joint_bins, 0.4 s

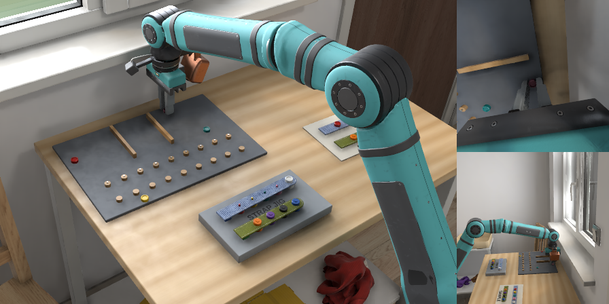R joints 9 29 77 0 74 99, 919 -132 23, 0 0 -100, 95 -30 0, 16. Base. Camera 91 809 923, 43 -64 -64, -81 -59 4

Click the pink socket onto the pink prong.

128 125 122 128 136 128 1 128 128 128
